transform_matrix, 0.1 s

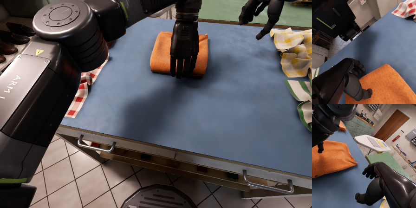R 637 -202 988, 8 5 -100, 87 49 9, 59, tips 15 10 124, 21 84 125, 3 84 125, -13 85 122, -28 87 109. L 552 10 898, 20 0 -98, 98 1 20, 56, tips 15 -11 124, 21 -83 125, 4 -83 125, -12 -84 122, -28 -84 109. Base. Head 9 46. Camera 162 10 1238, 55 11 -83, 15 -99 -3
right matrix: -0.496 0.865 0.078 0.637 0.869 0.493 0.045 -0.202 0.001 0.090 -0.996 0.988; gripper: 0.059; thumb: 0.015 0.010 0.124; index: 0.021 0.084 0.125; middle: 0.003 0.084 0.125; ring: -0.013 0.085 0.122; little: -0.028 0.087 0.109
left matrix: -0.011 0.979 0.203 0.552 1.000 0.011 0.000 0.010 -0.002 0.203 -0.979 0.898; gripper: 0.056; thumb: 0.015 -0.011 0.124; index: 0.021 -0.083 0.125; middle: 0.004 -0.083 0.125; ring: -0.012 -0.084 0.122; little: -0.028 -0.084 0.109
base: 0.000 0.000 0.000
head: 0.151 0.798

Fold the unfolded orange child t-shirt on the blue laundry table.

right matrix: -0.496 0.865 0.078 0.638 0.869 0.494 0.044 -0.202 0.000 0.090 -0.996 0.988; middle: 0.004 0.084 0.125
left matrix: -0.011 0.979 0.201 0.551 1.000 0.011 0.000 0.010 -0.002 0.201 -0.980 0.892
head: 0.148 0.798
